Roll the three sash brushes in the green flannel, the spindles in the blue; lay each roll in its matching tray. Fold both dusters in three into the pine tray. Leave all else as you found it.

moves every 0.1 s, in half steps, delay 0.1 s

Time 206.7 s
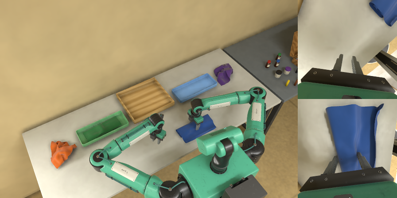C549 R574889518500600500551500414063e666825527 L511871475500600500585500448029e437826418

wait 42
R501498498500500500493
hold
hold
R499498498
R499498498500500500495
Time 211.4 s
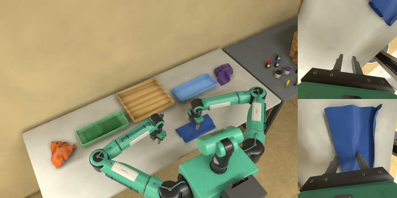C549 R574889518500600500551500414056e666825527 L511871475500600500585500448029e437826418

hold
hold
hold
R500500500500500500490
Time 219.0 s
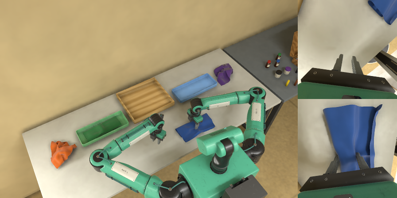C549 R574890520500600500551500414055e666826527 L511871475500600500585500448029e437826418

hold
hold
R502504499
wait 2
R502498499
hold
R500496500
R499492498
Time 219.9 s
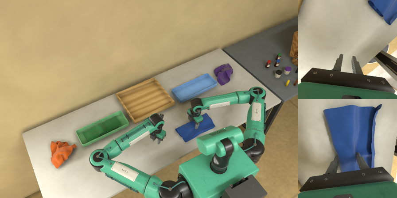C549 R574889520500600500551500414055e666825527 L511871475500600500585500448029e437826418

R499488498
R501490498
R499484498
R499484498500500500494
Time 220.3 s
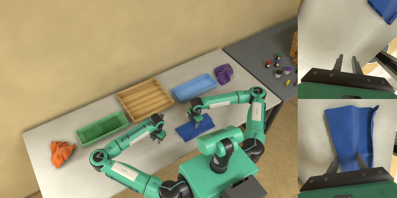C549 R574887520500600500551500414053e666825527 L511871475500600500585500448029e437826418

R499484498
R501484498
R501486498
R499490498
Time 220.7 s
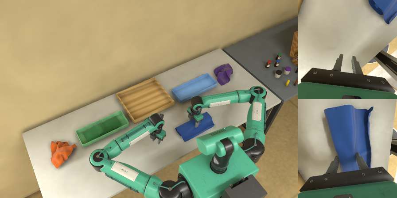C549 R574884520500600500551500414053e666823527 L511871475500600500585500448029e437826418

R499494498
hold
hold
R506486505
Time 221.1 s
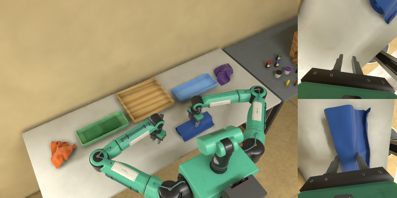C549 R574884520500600500551500414053e666823527 L511871475500600500585500448029e437826418

R509474514
R513460523
R518452532
R521454542
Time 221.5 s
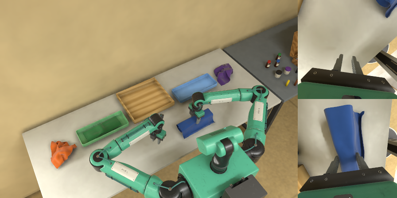C549 R577875526500600500551500414053e669820526 L511871475500600500585500448029e437826418

R523464549502500501500
R523474556
R523480560505500503500
R523486560505500503500
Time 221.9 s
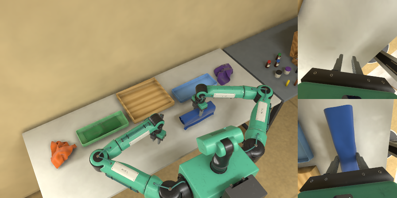C549 R582870538498600502552503414053e674819524 L511871475500600500585500448029e437826418

R523488562505500503500e515494493
R523488562505500503500
R521488561507500502500
R521488561
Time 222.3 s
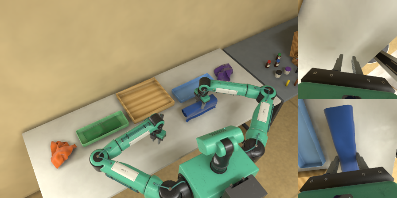C549 R586868552496600506551507415053e677818523 L511871475500600500585500448029e437826418

R521488563505500503500
R523488562505500503500
R523488560505500503500
R519486561505500503500
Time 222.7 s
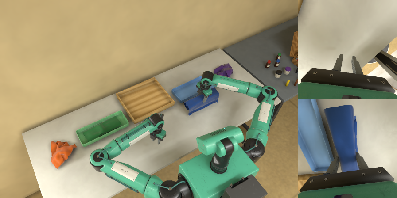C549 R591866566494599509551510415053e679818522 L511871475500600500585500448029e437826418

R513488563507500502500
R505490563507500504500
R495490564510500505500
R486492565510500505500e469498514
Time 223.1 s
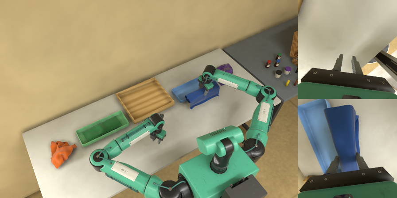C549 R592865578492599513551515415053e676819523 L511871475500600500585500448029e437826418

R478494563512500505500e461496516
R471494561512500507500e462496514
R468494560512500507500
R468492560512500507500
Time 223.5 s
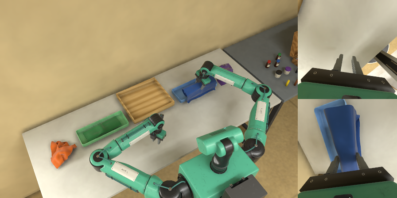C549 R586864592487597520550524417053e669818526 L511871475500600500585500448029e437826418

R468492560512500507500
R468494560512500507500
R468494560512500507500
R468494560512500505500
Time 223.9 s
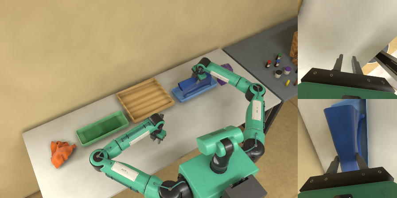C549 R579864607482594529549534420053e660819529 L511871475500600500585500448029e437826418

R468492560511500507500
R468494560512500507500
R468498560515500508500
R468504558512500507500
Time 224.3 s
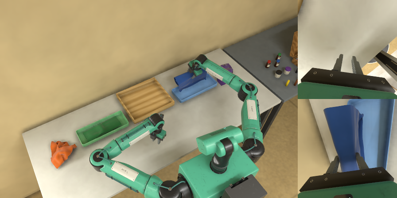C549 R572864620478590537547543423053e649820531 L511871475500600500585500448029e437826418

R468510554512500507500
R473512542510500505500
R482510529507500504500
R491504511505500503500
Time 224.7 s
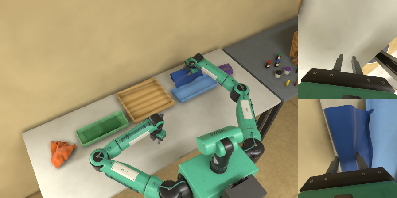C549 R567867629475587542545549425053e639823532 L511871475500600500585500448029e437826418

hold
R501496496
hold
hold
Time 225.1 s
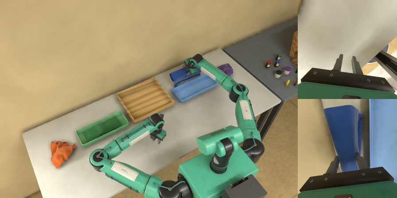C549 R567867629474587542545550426053e639823532 L511871475500600500585500448029e437826418

hold
hold
hold
hold
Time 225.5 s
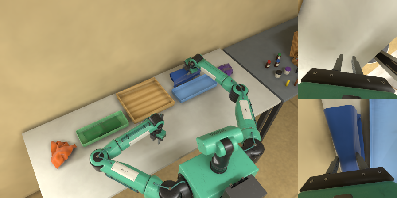C549 R567867629474587542545549426053e639823532 L511871475500600500585500448029e437826418

hold
hold
hold
hold
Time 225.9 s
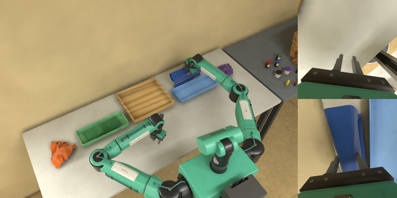C549 R567867629474587542545549426053e639823532 L511871475500600500585500448029e437826418

hold
hold
hold
hold
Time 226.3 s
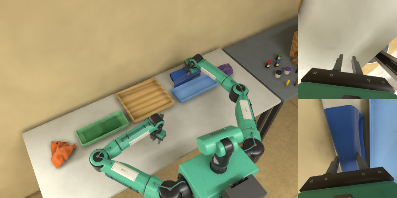C549 R567867629474587542545549426053e639823532 L511871475500600500585500448029e437826418

hold
hold
hold
hold
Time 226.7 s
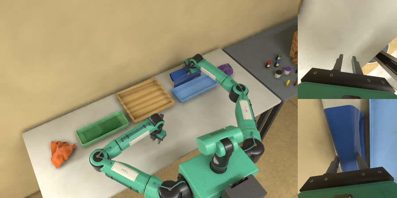C549 R567867629474587542545549426053e639823532 L511871475500600500585500448029e437826418

hold
hold
hold
hold
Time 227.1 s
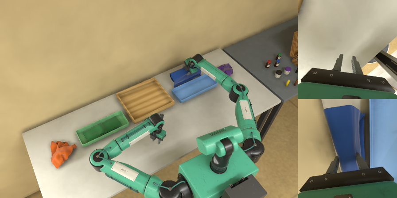C549 R567867629474587542545549426053e639823532 L511871475500600500585500448029e437826418

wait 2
R501502496
R502506493
R502508493
R504508493
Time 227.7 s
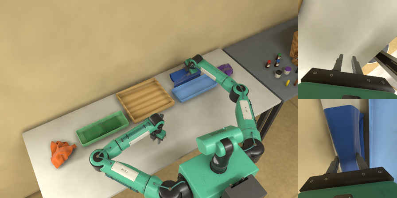C549 R567869628474587542545550426053e640824532 L511871475500600500585500448029e437826418

R503508491
R503508491
R504508493
R504508493
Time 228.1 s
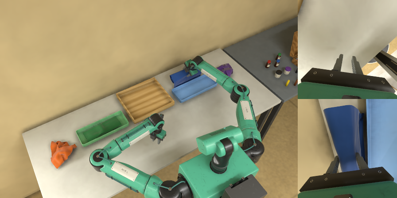C549 R568871627474587542545550426053e641825532 L511871475500600500585500448029e437826418

R501508491
R501506491501500502500
R503506491
R505504490
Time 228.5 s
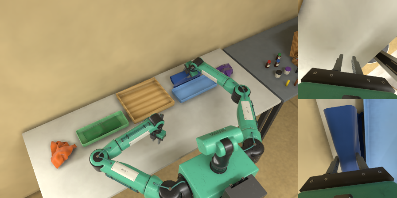C549 R568873626474587543545550426053e644826531 L511871475500600500585500448029e437826418

R505504488
R505502488
R505500488
R507500488
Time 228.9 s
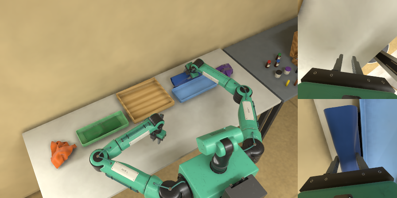C549 R569874624474586543544550426053e646826531 L511871475500600500585500448029e437826418

R507500488
R507500488
R507500488
R507500488
